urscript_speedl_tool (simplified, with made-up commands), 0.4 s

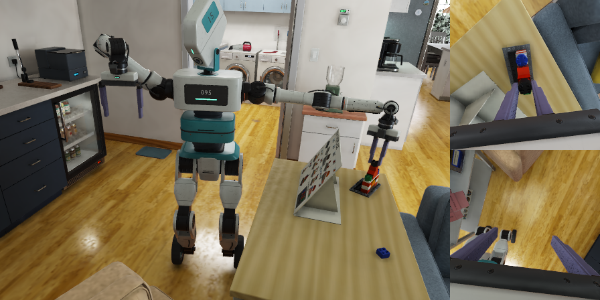R -395 419 1248, 0 100 0, -100 0 6, 128. L 727 662 1373, -11 98 -13, 74 -1 -67, 30. Base. Camera 812, 1 41 91, 100 -3 0

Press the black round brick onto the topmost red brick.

right: speedl(in_tool([0.000, 0.000, 0.000, 0.00, 0.00, 0.00]), a=5)
right: rq_move(0)
left: speedl(in_tool([0.003, 0.000, 0.019, 0.00, 0.00, 0.00]), a=5)
left: rq_move(255)
set_base([0.000, 0.000, 0.000])
